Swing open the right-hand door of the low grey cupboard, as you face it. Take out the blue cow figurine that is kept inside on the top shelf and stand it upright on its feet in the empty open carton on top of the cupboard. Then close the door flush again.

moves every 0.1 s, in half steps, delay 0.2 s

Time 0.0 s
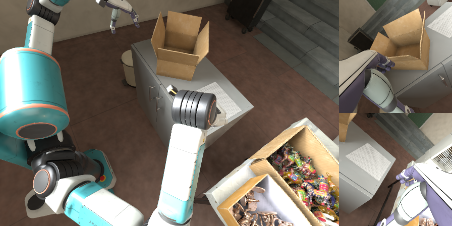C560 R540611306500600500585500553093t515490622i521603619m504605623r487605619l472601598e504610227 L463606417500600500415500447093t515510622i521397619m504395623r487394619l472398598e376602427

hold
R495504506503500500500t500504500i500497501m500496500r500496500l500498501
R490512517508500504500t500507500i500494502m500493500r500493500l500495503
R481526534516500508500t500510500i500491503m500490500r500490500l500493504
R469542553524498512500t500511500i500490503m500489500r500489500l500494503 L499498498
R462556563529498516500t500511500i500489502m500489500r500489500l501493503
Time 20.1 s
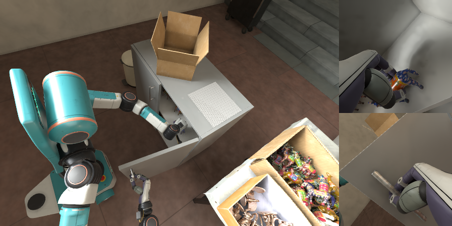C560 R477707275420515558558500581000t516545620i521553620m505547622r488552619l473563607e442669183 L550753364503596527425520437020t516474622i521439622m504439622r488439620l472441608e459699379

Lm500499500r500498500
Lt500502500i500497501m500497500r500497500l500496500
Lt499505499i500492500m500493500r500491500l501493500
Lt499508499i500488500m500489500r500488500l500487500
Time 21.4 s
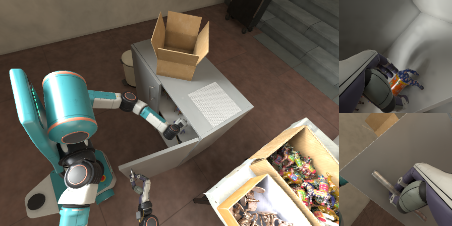C560 R477707275420515558558500581000t515545620i521553620m504547622r488552619l473563607e442669183 L550753364503596527425520437052t515486622i521419623m504419623r488419620l473417606e459699378

L498498501482494503500
Rm501488493 L498498504474492505500
L498498504471492504500
L498498504469492505500
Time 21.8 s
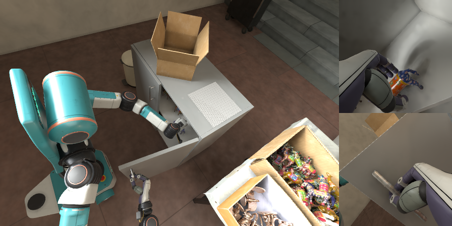C560 R477707275420515558558500581000t515545620i521553620m504547622r488552619l473563607e442669183 L549753364501598521426515435052t515487622i521419623m504419623r488419620l473417606e459699379

Rm501489493 L500498503468492507500
L500498503468490507500
L500498503469490505500
L498498504469492505500
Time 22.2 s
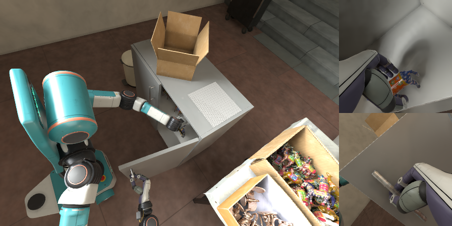C560 R477707275420515558558500581000t515545620i521553620m505547622r488552619l473563607e442669183 L549753364496600497430495429052t515487622i521419623m504419623r488419620l473417606e457699382

Ri498480490m502488493 L497498502474492505500
L497500502480494503500
L498500501488496501500
L501498502496498501500
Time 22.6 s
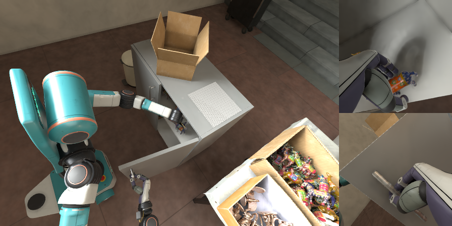C560 R477707275420515558558500581000t515545620i521553620m504547621r488552619l473563607e442669183 L549753363493596474436476427052t515487622i521419623m504419623r488419620l473417606e456700384

Ri498481491m502488493 L502498499
hold
hold
Ri499479490 Lt500498500i500505500m500503500r500504500l500501500
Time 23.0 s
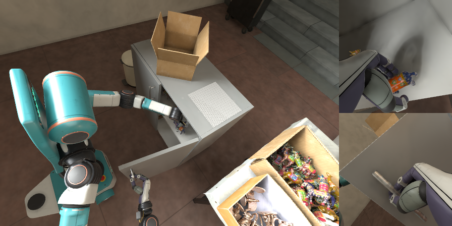C560 R477706275420515558558500581000t515546620i521553620m504547622r488552619l473563607e442669183 L549753363493595468437471428052t515487622i521419623m504419623r488419620l473417606e456700384

Lt500496500i500507500m500505500r500505500l500503501
Lr500505500l500502501
Lt500497500i500505500m500504500r500505500
Lt500498500m500504500r500506500l500503501
Lt500498500i500503500m500504500r500506500l500504501
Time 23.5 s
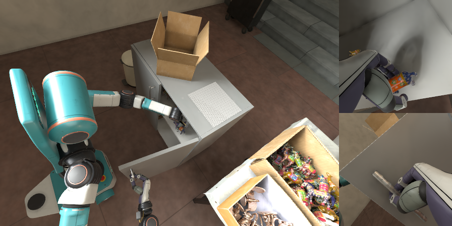C560 R477706275420515558558500581000t515545620i520553620m504547622r488552619l473563607e442669183 L549753363493595468437471428044t515484622i521425623m504423623r488423620l472419606e456700384

Lt500497500i500503500m500504500r500506500l500505501
Lt500496500m500504500r500506500l500505501
Lt500496500i500502500m500504500r500506500l500505501
Lt500496500i500502500m500504500r500507500l500505500
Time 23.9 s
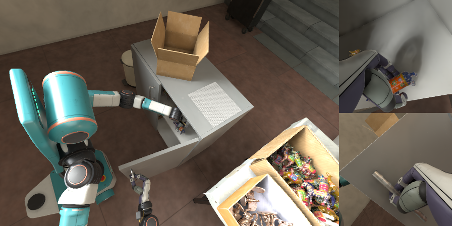C560 R477706275420515558558500581000t515545620i520553620m504547622r488552619l473563607e442669183 L549753363493595468437471428038t515481622i521429623m504428622r488429620l472423607e456700384

Lt500496500i500502500m500504500r500507499l500504500
Lt500495500i500502500m500504500r500507499l500503500
Lt500495500i500503500m500504500r500506499l500505500
Lt500501500m500504500r500501500l500506500
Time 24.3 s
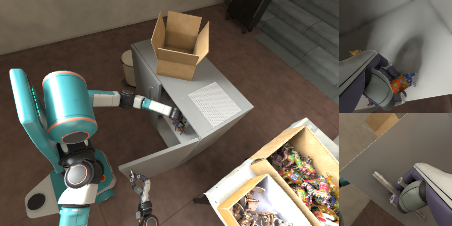C560 R477706275420515558558500581000t515545620i520553620m504547622r488552619l473563607e442669183 L549753363493595469437471428030t515477622i521431623m504433622r488437620l472429608e456700384

Li500503500m500504500r500499500
Lt500502500i500503500m500504500l500505500
Lm500504500l500505500
Li500503500m500504500l500505500
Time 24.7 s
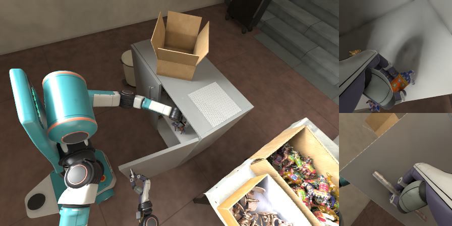C560 R477706275420515558558500581000t515545620i520553620m504547622r488552619l473563607e442669183 L549753363493595468437471428025t515476622i521434623m504438623r488440620l472435608e456700384

Li500503500m500499500l500505500
Rr500498499 Li500503500m500499500l500505500
Li500504499l500505499
Lt500496500i500501500m500501500l500502500
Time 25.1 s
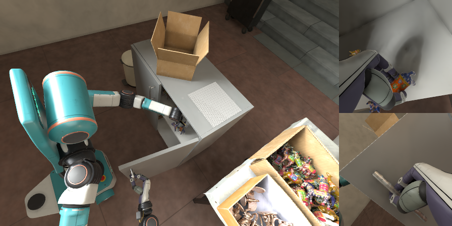C560 R477706275420515558558500581000t515545620i520553620m504547622r488552619l473563607e442669183 L549753363493595469437471428024t515477622i521437623m504440623r488439619l472440608e456700384

Lt501487497i500504499m500503499r500501500l501499500
Lt502478493i499508498m500506498r500503499
Lt502474490i499513496m501507497
Lt502476492i499514496r500503499l500499500
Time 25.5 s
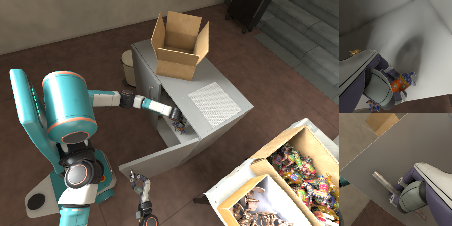C560 R477706275420515558558500581000t515546620i520553620m504547622r487552618l473563607e442669183 L549753363493595468437471428022t515476622i521438623m504440623r488439619l472444607e456700384

Li500515495m501509496l500501500
hold
hold
Rt505527484i499484493m501490494r500499500 L498498501t502475491i499513496m500507497
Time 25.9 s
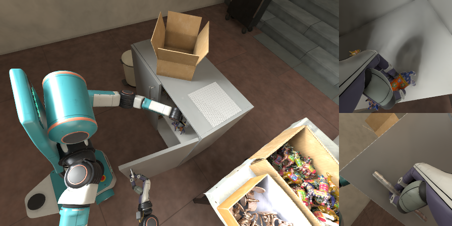C560 R477706275420515558558500581000t515545620i520553620m504547622r487552618l473563607e442669183 L549753363493595469437471428019t516473622i521438623m504440623r487440619l473443608e456700384

Rt502510496i500495498m501497498 L497494500
Rt500499500i499500500m500501500r500501500 L494486499
Ri498501500l500501500 L483474498502500496500
Rt499500499i499501500m499501500r500501500l500502500 L468466494506498491500
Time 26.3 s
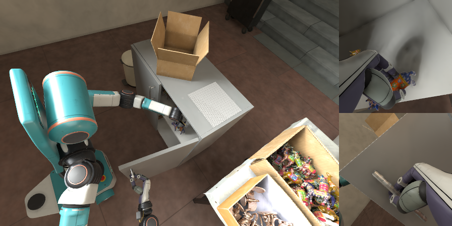C560 R477707275420515558558500581000t516545620i523553620m505547622r487552619l473563607e442669183 L548753363493595469437471428019t516473622i521438622m504440623r487440619l473444607e456700384

Rt499500499i500501500r500502500l500502500 L446460491509496486500
Rt500498500i500502501m500503500r500504500l500504500 L428456486511494482500
R500498500t499493500i500506501m500510500r500507500l500507501 L418454486510494480500
Rt500488501i500510502m499514501r500510500l500511500 L414454489510494480500
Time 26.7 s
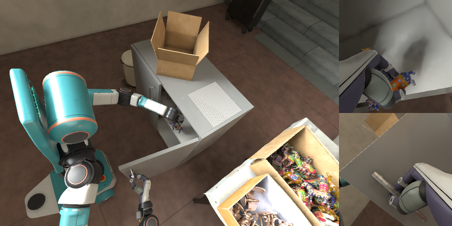C560 R477706275420515558558500581000t515543621i521555621m504548622r487553619l473565607e443669183 L541746362500596472437479426019t516473622i521438622m504440623r487440619l473444607e450703392

Rt500485501i500512501m500515501r500512501l500510500 L416452495510494483500
Rt500486501i500513501m500514501r500513501l500511498 L424448502506492488500
Rt500488501i500512500m501513501r500511500l500509498 L437450512502492493500
Rt500493500i500510499m500509500r500507500l500508498 L452454519499494496500
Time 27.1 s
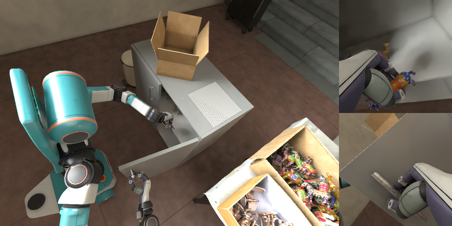C560 R477706275420515558558500581016t515532621i521564623m503561622r487563619l473575608e443669183 L524735360516597481438495422019t516473622i521438622m504440623r487440619l473444607e438709402

Ri500508499m500505500l500504499 L466466515499496498500
R500498497t500499500i500503500l500501500 L480478510
R508498494i500501500l500498500 L490488507
R516496488i500498500l500498501
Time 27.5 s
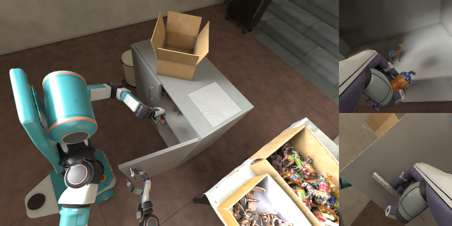C560 R477706275420515558558500581039t515521622i521576623m504574623r487574619l473585606e443669183 L512726363522596482442498419019t516473622i521438622m504440623r487440619l473444607e433709407

R529494479i500497500l500497501
R539492471i500497500l500497501
R545490469
R543490471l500498501
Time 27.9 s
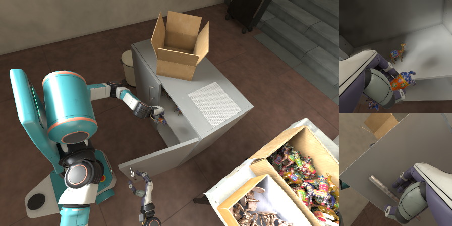C560 R481706272420515558558500581039t515521622i521576623m504574623r487574619l472583606e444669183 L511725364522596482442498418019t516473622i521438622m504440623r487440619l473444607e432708408

R532494476l500498500
R521496484l500497500
R510496493
Rl500497501
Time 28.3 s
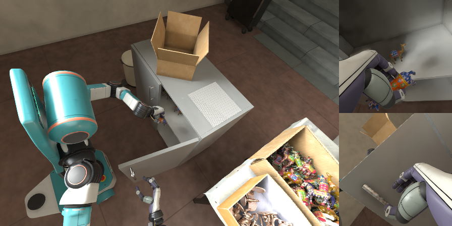C560 R490704266420515558558500581038t515521622i521574623m504574623r487574619l472579607e448669184 L511725364521596482442498419019t516473622i521438622m504440623r487440619l473444607e432708408

Rl500499501
hold
hold
R497494500 L499492498e497504492
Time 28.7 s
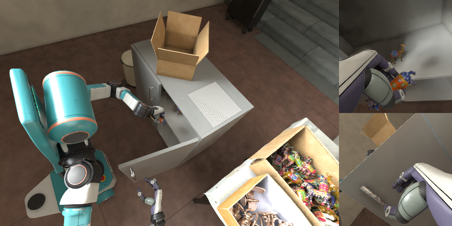C560 R492704265420515558558500581038t515521622i521574623m504574623r487574619l472576607e449669184 L511725364521596482442498419019t516473622i521438622m504440623r487440619l473444607e432708408

R497484500e496494498 L499482498e494506482
R499476498502500499500e495488496 L500472500e491498477
R499468498e496480495 L498466501502498499500e488486477
R499460498e496470495 L497458500e487478475
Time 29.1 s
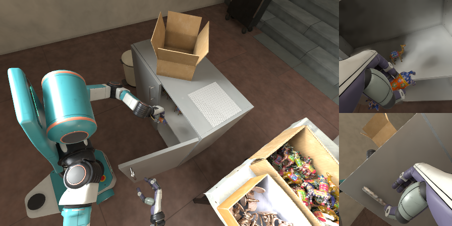C560 R491702265420515558558500581038t515521622i521574623m504574623r487574619l472576607e448668184 L511723364522596482442498419019t516473622i521438622m504440623r487440619l473444607e432709406

R500452500e496468495 L499452498e488474474
R500446500e495468494 L500446500e491470474
R497450500e495466494 L500448500e492466479
R497456500e498466494 L500454500e490464483
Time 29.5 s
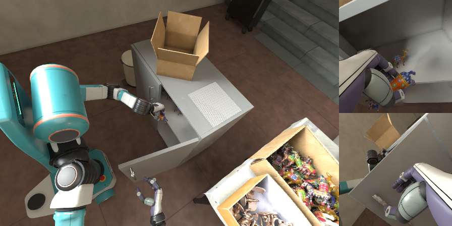C560 R491693265420515558558499581038t515521622i521574623m504574623r487574619l472576607e447663183 L511713364522596483443499418019t516473622i521438622m504440623r487440619l473444607e429704400

R500460500e501466494 L500460500e488464484
R500460500e501464494 L499458498e488464484
R500458500e499464496 L497458500e488464484
R500456500e499464496 L498456501e489462486
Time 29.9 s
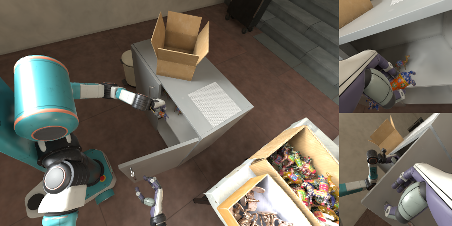C560 R491683265420515558558499581038t515521622i521574623m504574623r487574619l472576607e447655181 L511703364522596483443499418019t516473622i521438622m504440623r487440619l473444607e428696396

R500456500e499462496 L500454500e491462484
R497460500e499462496 L500458500e491462484
R497458500e499462496 L499460498e489464486
R500456500e500464497 L499456498e492462486
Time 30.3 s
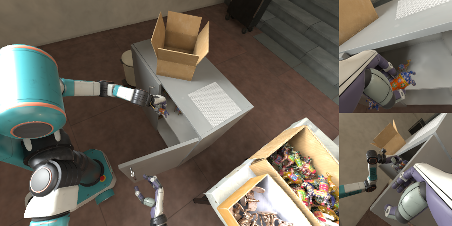C560 R491673265420515558558499581038t515521622i521574623m504574623r487574619l472576607e447647181 L511693364522596483443499418019t516473622i521438622m504440623r487440619l473444607e425687392

R500460500e500464497 L500458500e492462486
R500460500e500462497 L500460500e492464486
R500458500e500464497 L500458500e492464486
R500460500e500464497 L500458500e492464486
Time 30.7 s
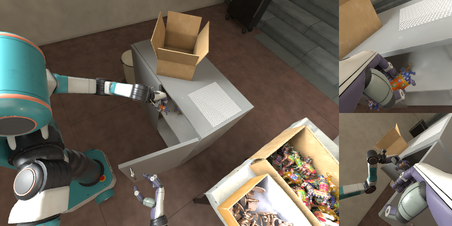C560 R491664265420515558558499581038t515521622i521574623m504574623r487574619l472576607e447638180 L511684364522596483443499418019t516473622i521438622m504440623r487440619l473444607e424679389

R500462500e500462497 L500460500e492464486
R498460501e500462497 L498460501e491466484
R498458501e499462498 L498458501e492464483
R500458500e500462497 L499460498e492464483
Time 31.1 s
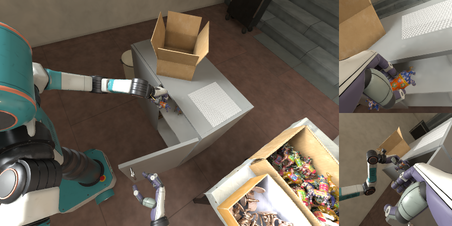C560 R491655265420515558558499581038t515521622i521574623m504574623r487574619l472576607e447630179 L511676364522596483443498418019t516473622i521438622m504440623r487440619l473444607e422671385

R500458500e500462497 L499460498e494466482
R500462500e500464497 L500462500e496468481
R499466498e502466499 L500466500e494470479
R500472500e503466500 L500472500e491472477
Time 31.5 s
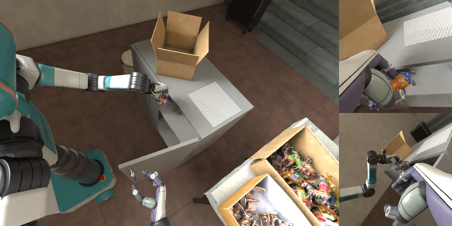C560 R491646265420515558558499581038t515521622i521574623m504574623r487574619l472576607e447622179 L511667364522596483443499418019t516473622i521438622m504440623r487440619l473444607e421663381

R500482500e503474500 L497482500e492482479
R500492500498500501500 L497492500498500501500e496498481
L500498500e500506487
hold
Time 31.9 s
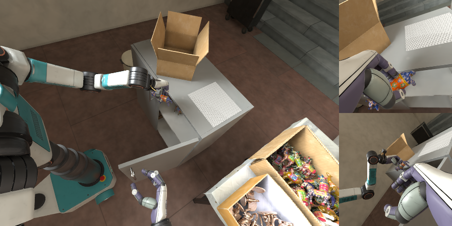C560 R491640265420515558558499581038t515521622i521574623m504574623r487574619l472576607e448615179 L511661364522596483443499418019t516473622i521438622m504440623r487440619l473444607e419657376

hold
hold
Ri500501500m500499500l500499500
R500500500t500504500i500498500m500496500r500496500l500496500 L502488503
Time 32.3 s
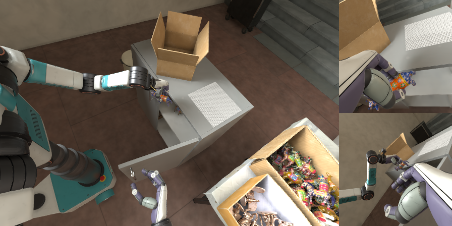C560 R492640265420515558558500581038t515521622i521574623m504574623r487574619l472576607e448614179 L511661364522596482443498418019t516473622i521438622m504440623r487440619l473444607e419658375

R500504500499502498500t500505500i500496500m500495500r500495500l500495500 L509476508
R501512502m500495500r500495500l500494500 L519456516500500497500
R502520503499504498500t500504500i500497500m500495500r500495500l500493500 L527434523
R504530505498506497500t500504500i500497500m500495500r500495500l500493500 L531418529
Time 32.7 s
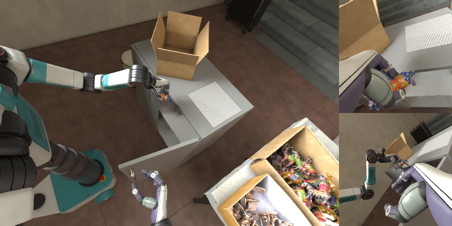C560 R492641265420516558559500581033t515524622i521573623m504571623r487571619l472573608e448614179 L512659365522596482443498418019t516473622i521438622m504440623r487440619l473444607e420656375

R504538505496508495500t500504500i500497500m500495500r500495500l500494500 L534410532499498498500
R505544506496510495500t500504500i500497500m500495500r500495500l500496500 L533406535
R508550507496510495500t500504500i500497500m500495500r500495500l500496500 L532406536499498498500
R508552507495510496500t500505500i500497500m500495500r500495500 L529406539499496498500
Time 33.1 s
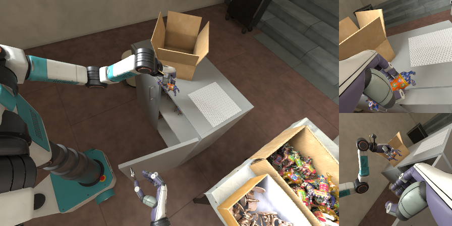C560 R493647266423518561562500578024t515528622i521568623m504565623r487565619l472565608e448615179 L519642371523596482443498418019t516473622i521438622m504440623r487440619l473444607e430646377

R506550508494510495500t500505500i500497500m500495500r500495500l500497500 L526406538497494500500
R504550509495510494500t500505500i500497500m500495500r500495500l500497500 L521406542494494499500
R504552512496512495500t500504500i500497500m500495500r500495500 L519408548494492499500
R504552515496512495500t500504500i500496500m500495500r500495500l501497500 L516416558496488501500
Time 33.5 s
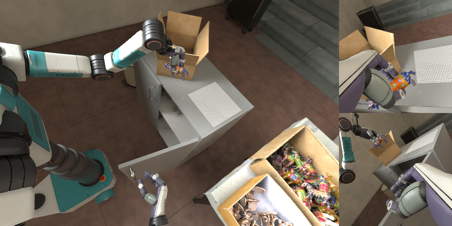C560 R494659268428523566568501574014t515533622i521565623m504559623r487559619l472561608e450617180 L526622380524595481446497416019t516473622i521438622m504440623r487440619l473444607e439630379

R503550518495510494500t500505500i500496499m500495500r500495500l501497500 L511424564494486502500
R503550518494510495500t500505500i500496499l500497500 L503438578491484504500
R502550519494510495500t500505500l500496499 L497458590492480506500
R500546517496510495500t500504500i501500500 L492482596492478506500
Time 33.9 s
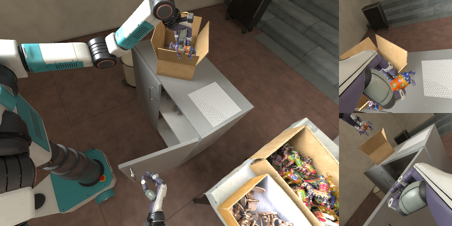C560 R496671271435527571573500568004t515538622i521561622m504553623r487553620l472558608e451621181 L530603392525594478452492412019t516473622i521438622m504440623r487440619l473444607e444612381

R502542516496510495500 L488504598492478506500
R501536514495508496500l500501500 L488520594495480506500
R501530512496506498500 L486532585495482506500
R500522507499504498500 L489530568496484505500
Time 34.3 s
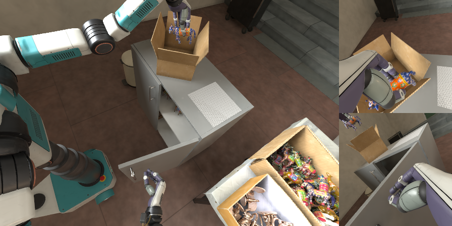C560 R496682275441532574578500562000t515543622i521559622m504551623r487551619l472554607e450627183 L529599413523594475467483407019t516473622i521438622m504440623r487440619l473444607e443598386

R499514506499504498500t500506498i499502501m500498499r500501500l500499500 L493520545500490503500
R500506503t502519491i499495499m501494497l500499500 L496510521500494500500
Rt505531481i499486496m501490495 L498502507500498500500
Rt506535474i499480492m501488493r500499500
